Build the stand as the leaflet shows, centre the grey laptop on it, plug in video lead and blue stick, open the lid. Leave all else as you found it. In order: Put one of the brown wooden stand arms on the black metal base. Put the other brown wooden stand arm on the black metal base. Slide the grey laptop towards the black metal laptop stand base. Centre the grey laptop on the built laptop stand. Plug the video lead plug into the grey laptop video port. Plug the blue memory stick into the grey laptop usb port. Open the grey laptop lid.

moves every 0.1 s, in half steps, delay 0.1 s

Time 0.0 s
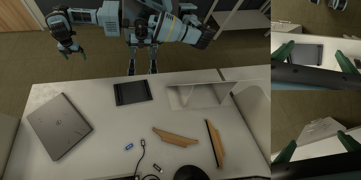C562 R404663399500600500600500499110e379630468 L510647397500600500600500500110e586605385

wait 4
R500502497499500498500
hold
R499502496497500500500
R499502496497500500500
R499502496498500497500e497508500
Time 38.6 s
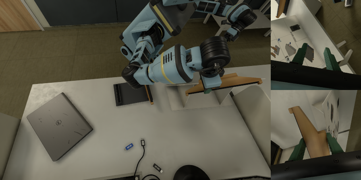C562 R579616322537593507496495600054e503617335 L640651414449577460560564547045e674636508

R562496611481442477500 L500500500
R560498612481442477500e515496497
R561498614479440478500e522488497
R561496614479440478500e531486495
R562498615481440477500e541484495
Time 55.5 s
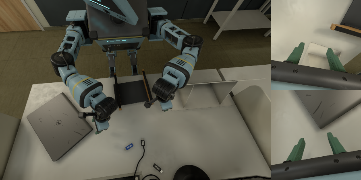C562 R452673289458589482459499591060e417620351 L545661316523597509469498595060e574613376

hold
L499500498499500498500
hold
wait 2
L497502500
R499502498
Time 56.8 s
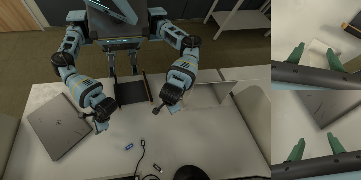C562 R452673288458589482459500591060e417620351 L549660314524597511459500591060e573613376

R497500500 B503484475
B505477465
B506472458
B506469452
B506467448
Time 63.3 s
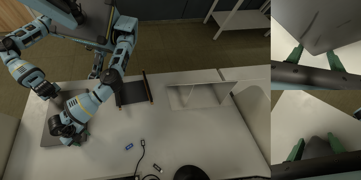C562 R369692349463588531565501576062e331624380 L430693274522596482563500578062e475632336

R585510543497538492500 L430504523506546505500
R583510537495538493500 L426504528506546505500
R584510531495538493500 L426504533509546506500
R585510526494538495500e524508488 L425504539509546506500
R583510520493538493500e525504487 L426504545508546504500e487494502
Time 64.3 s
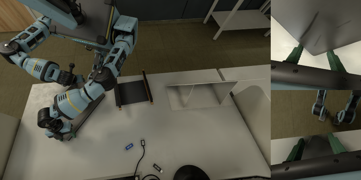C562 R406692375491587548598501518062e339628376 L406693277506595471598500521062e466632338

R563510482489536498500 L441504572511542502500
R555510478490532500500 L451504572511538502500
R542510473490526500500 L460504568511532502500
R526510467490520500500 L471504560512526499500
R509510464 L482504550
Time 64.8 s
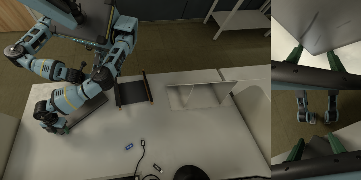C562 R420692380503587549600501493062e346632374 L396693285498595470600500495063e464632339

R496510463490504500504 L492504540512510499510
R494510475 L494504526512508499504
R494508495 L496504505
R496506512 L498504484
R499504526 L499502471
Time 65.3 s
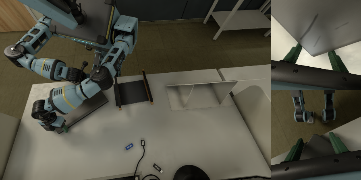C562 R423692379506589546599500489067e346632374 L393693287497596474599501489067e462632340

R499500523 L498498477
hold
hold
hold
hold
R502454503e497466502 L499456496
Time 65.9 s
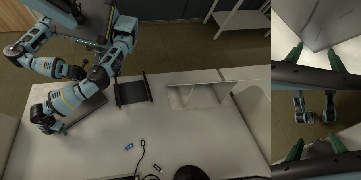C562 R423693383505589545599500488066e345631374 L393693283497597475599500488067e458634341

R499414506498502501493 L501418494500500500493
R470424489496508501500 L521416512501502502500
R438462471495514503500 L547450535504502499500e577458474
R413482454493518505500 L568468547506504498500e601462473
R403490446491520504500 L579474559509504499500e614470481
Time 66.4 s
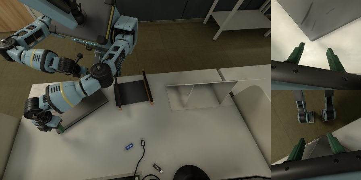C562 R416679380507590542599501483059e338622377 L397678286497597476599500487060e466625339

R397494445491520504500 L587478568509504499500e614476488
R392494442489522505500 L593478572509506499500e613478496
R387494438489524505500 L595478575510506497500e611480504
R384494437489524505500 L598478575510506497500e607484512
R386496439490524507500 L596480576510506497500e604488519
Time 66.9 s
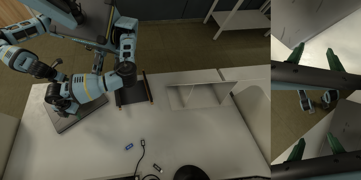C562 R388677365511594532593502463059e318619390 L421672304497598483598500482060e497617337

R389494437490522507500 L596478576510504497500
R387494438489522505500 L598478575512504496500
R387494438489524505500 L597478574512506496500
R384494437487524506500e479496525 L596478576510506497500
R387494438487524506500e486494518 L596478576510506497500
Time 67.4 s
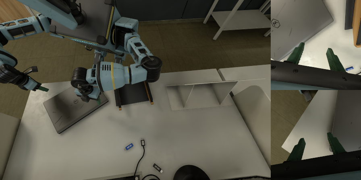C562 R358675348513597520582501443059e307620400 L446666324498600491597500477060e524616344

R411494450491518504500 L598480575510506497500
R455498475495508503500 L598480575510506497500e587506563
L574484560508504497500
L538492532
R502502499500500500500 L509498509503500498500
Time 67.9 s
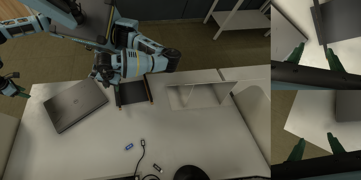C562 R340674338512599512575500434059e304619403 L470661343499600498596500472060e546617359

hold
hold
hold
hold
R503500500
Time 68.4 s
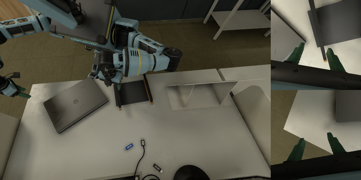C562 R340674338512599512575500433059e305619403 L471660344500600500596500472060e547617359

hold
hold
hold
B500499503
B500495512
B500488526
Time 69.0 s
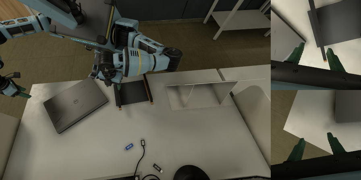C562 R341674338512599513575500434059e305619403 L472660344500600500596500473060e547617359

B499482539
B499476550
L500500500 B500472560
B501469567
B501466573
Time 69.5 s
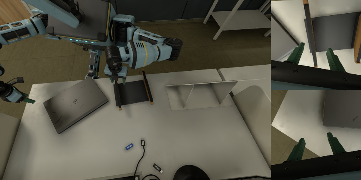C562 R351674327509599514584500446059e305619386 L479660354500600500599500488060e551617380

B500465575
B500465576
B501466573
B501468568
B500472560
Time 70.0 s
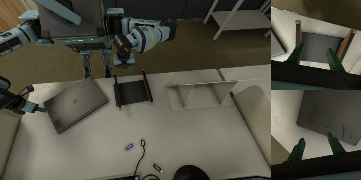C562 R371674313505599516596500471059e312619356 L488660373500600500599500515060e550617419

B500477550
B500482540
B500488527
B500494513
hold
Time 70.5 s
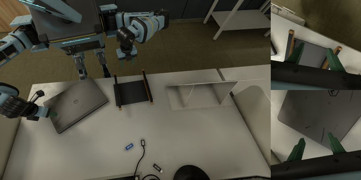C562 R386674306502599517599500487059e320619339 L490660385500600500595500532060e543617442

hold
hold
hold
R515514460 L452516495497510500500
R529526420 L407530490493518500500
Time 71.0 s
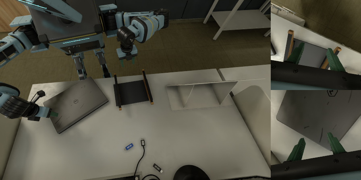C562 R387674306502599517599500489059e320619339 L491660386500600500595500533060e543617442

R533534408501498502500 L395534486492520499500
R530530418 L404530490492518499500e466486418
R526530433 L408528492493516500500e459484419
R518538453 L398532491491518501500
R510540473 L386536488491522501500
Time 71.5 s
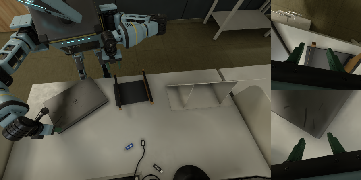C562 R395681286502598518599500489059e343625334 L466668384501600494599500517060e535614421

R504526488 L381536489490522500500
L381536489490522500500e408500398
L377538489491522501500e392506403
L390542490493520500500e398512418
L421548492493514500500
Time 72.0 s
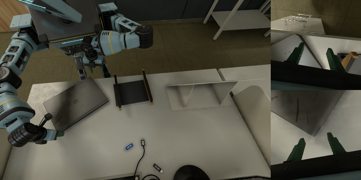C562 R396687283502598517599500489059e348629334 L435678381499599486600500497060e512614393

L459544495496508501500
L484526499
R500500500 L497508500
hold
hold
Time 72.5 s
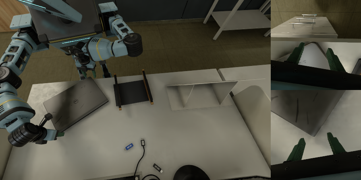C562 R396687282502598517599500489059e348629334 L424687380498599483599500490060e501619385

hold
hold
R499502498
hold
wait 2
R497520510 L494522499
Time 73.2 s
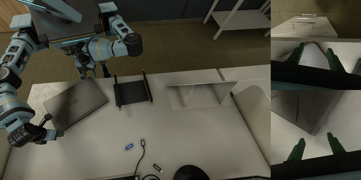C562 R396687282502598517599500489059e348629334 L424687380498599483599500490060e501619385

R494540519 L490542500498500501500
R494542519 L491542494
R500526517e481500501 L495528486
R504512519e483498500 L499514481
R503504522e478498501 L500506476
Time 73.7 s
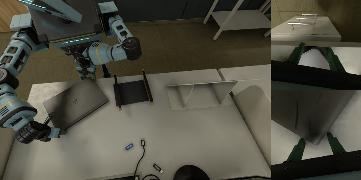C562 R395694286502599517599500489059e343631334 L422694379497598483599501489060e499624383

R502504523e477496502 L500502468
R505504531 L498502462
R508504531 L498502462
R512504531509494499500
hold
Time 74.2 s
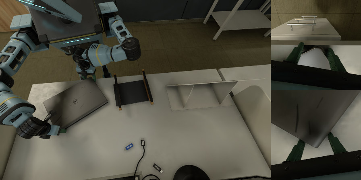C562 R394694288501599512599500487062e338630334 L422695377499599487599499489063e499624383

hold
R514486530 L497484465491500504500
R512466528512496499500 L500464466e506472508
R509438530510502497500 L506434464489504505500
R504418537512508496500 L513412464488510504500
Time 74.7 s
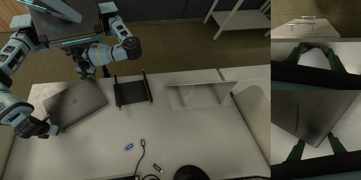C562 R393691288500599512599501486062e337628334 L423691376499599488599500487063e500623384

R492410540513516494500 L526404457488518504500
R484412543513524494500 L536408450488526504500
R480434548511528495500 L542430445489532505500
R483456552510530493500 L543454443489534505500
R490476551510528493500e450488513 L537474445489532505500
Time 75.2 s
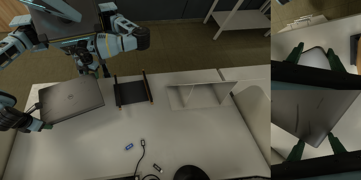C562 R384673292503599511593501463063e326620337 L434673370496599488593500464063e511614392

R495484548510524490500e459492515 L528482446490528507500
R501486543510518490500e468494513 L516486454490522507500
R509486537509512491500e479498508 L505486462490516507500e509502509
R516486530 L496486473
R522486524
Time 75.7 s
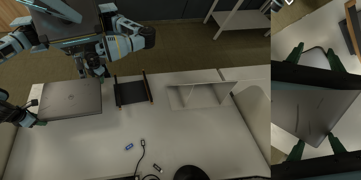C562 R378672298506599511583501444063e314618341 L443672363493599489583500445063e519617398

R523490523509496491500
hold
R524488520
B500502500
B500505500
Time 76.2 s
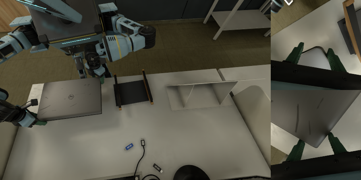C562 R377672298506599511583501444063e314618341 L444672363493599489583500444063e519616399

B501509500
B501513500
R527488520 B501516500
B502519501
B502523501
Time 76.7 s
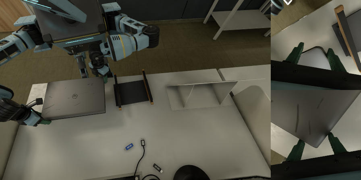C562 R383672299506599511583501444063e319618342 L450672364493599489583500444063e524616400

B502526501
B502528501
B502531501
B503533501
B503534501
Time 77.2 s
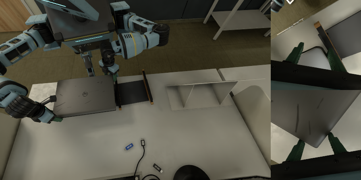C562 R399672303506599511583501444063e333618345 L465672368493599489583500445063e538616404

B503536501
B503537501
B503538501
B503539501
B503539501
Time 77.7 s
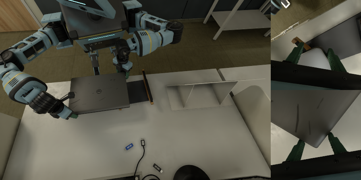C562 R419672308506599511583501444063e353618350 L484672373493599489584500445063e558616409

B503539501
B503539501
B503538501
B503537501
B503535501
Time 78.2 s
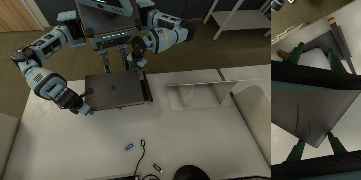C562 R440672313506599511583501445063e374618355 L505672379493599489584500445063e578616415

B502533501
B502531501
B502529501
B502527500
B502524500
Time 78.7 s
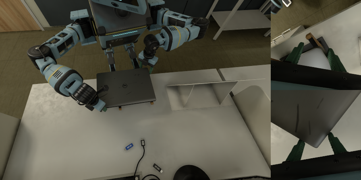C562 R457672318506599511583501445063e391618359 L522672384493599489584500446063e595616420

B502520500
B502517501
B501513501
B501510500
B500506500
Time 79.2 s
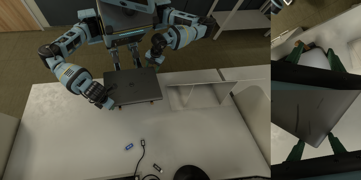C562 R466672320506599511583501445063e401618362 L531673386493599489584500446063e606616423

B500503500
hold
hold
hold
hold
R523488525 L482486488
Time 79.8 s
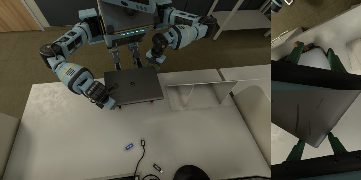C562 R467672320506599511583501445063e403618362 L532672386493599489584500446063e607616423

R521490529 L480488492
R521498529 L478496493
R521504529 L478504493
R521510527 L480508489
R523512523 L482508486
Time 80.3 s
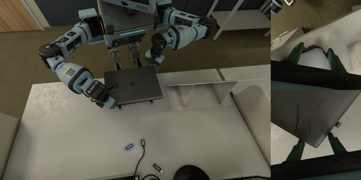C562 R466675322506599511584501445063e401619363 L531675388493599489584500446063e607617423

R524508520 L483506483
R524504520 L483502483
R525500521 L483498483
R524500520 L484496482
R526502516 L485500476
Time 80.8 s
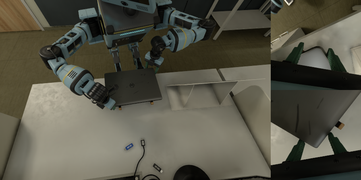C562 R466678322506599511584502445063e401621362 L531679388493599489584500446063e607620423

R526508509506496491510 L489504474492500506510
R518508502507496493505 L492502486492500506505
R509506491 L503502505
R493500476 L512498524
R484496470 L516494530
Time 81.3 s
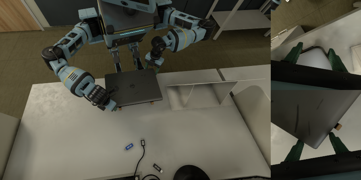C562 R468679320508599514585501447068e403622362 L532680388492598485584499446068e608621423

R486494480 L511494519
L503498508
hold
hold
R498456497e503476500 L502472503e502478506
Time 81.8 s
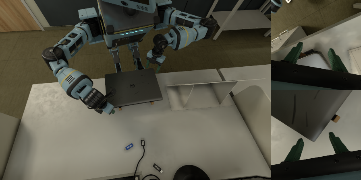C562 R465679317509599515585500447068e404623361 L533679391491598485584500446068e611621427

R497420492500496500466e510462503 L505444504
R503426490496478498500e516472498 L506432505
R512464489493458497500e519486496 L503438505e501478509
R518496487492442496500e524498493 L502464503e502488506
R524504485489434495500e526502491 L503488500e501490504
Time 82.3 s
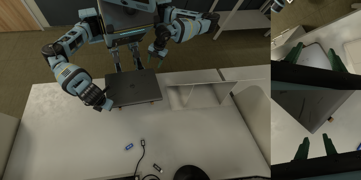C562 R467666314508599513594497466034e406617361 L534665392491598484584500446068e612614429

R527508486489432495500e524508493
R527508486489432495500e524506493
R525510487489432495500e525506494
R527506486488430494500e521502495
R525508487488432494500
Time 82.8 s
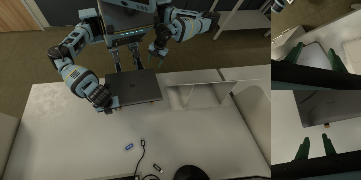C562 R474668311506600508595492529034e413618359 L535665392491598485584500446068e612613430

R525510487489432495500
R525510487490432497500
R527508486490430500500
R525508487491430501500
R525508487491430501500e531498495
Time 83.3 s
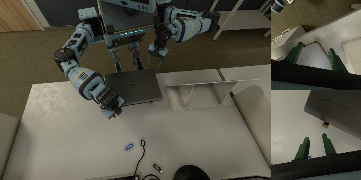C562 R480670308506600503564494577034e419621358 L535665392491598485584500446068e612613430

R524508485490432503500
R525508487490432503500
R525508487491432501500
R527508486491430501500
R527508486490430503500
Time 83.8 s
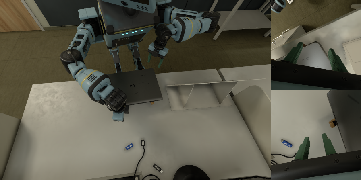C562 R487672304504600498505502600034e427622357 L535665392491598485584500446068e612613430

R527508486490430503500e526498499
R525508487492432506500
R525508487493430507500
R524512488493432507500
R524508485491432509500
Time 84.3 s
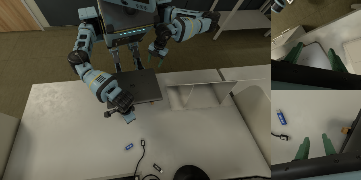C562 R494675300503600492438508578034e435623357 L535665392491598485584500446068e612613430

R525506487491432509500
R525508487493432510500
R525510487493430510500
R527508486491430509500e527500503
R527508486491432509500e530496504
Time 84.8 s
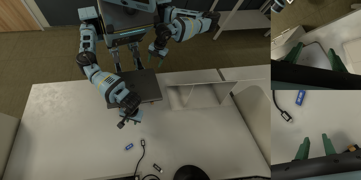C562 R501677297502599487403505525034e443625357 L535665392491598485584500446068e612613430

R525506487491438509500e525502504
R516502491495460506500
hold
R500500500500498500500
R500500500
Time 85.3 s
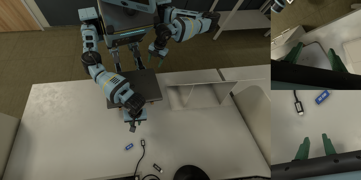C562 R505678295502598483401500488034e449625358 L535665392491598485584500446068e612613430

R500500500
B501500500
B509501500
B524503500
L501502494501500502500 B540505499
B549506499
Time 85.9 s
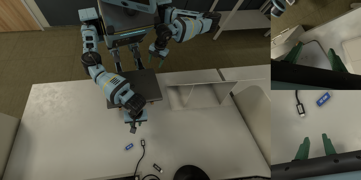C562 R507677292502598482401500488034e450625354 L536664389491598484584499446068e614613426

B548506499
B540505500
B526504500
hold
hold
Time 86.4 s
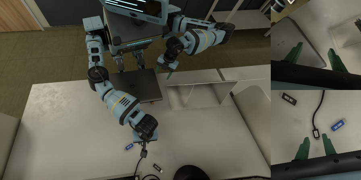C562 R517679270502599483401500489034e460625334 L547665368490598485584501446068e624613406

hold
hold
hold
hold
hold
